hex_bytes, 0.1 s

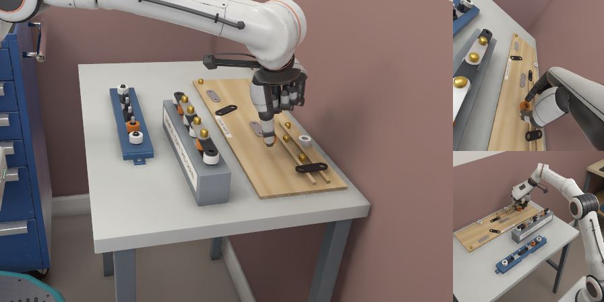R 129 473 892, 17 99 -1, 10 0 100, 11, tips 21 43 176, 22 87 178, 9 63 89, -14 60 80, -31 59 72. Base. Camera 1392, 4 51 86, 100 -8 0

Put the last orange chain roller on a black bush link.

90087D72C810807840FFF800800800800800800800800800800800800800800800800800800
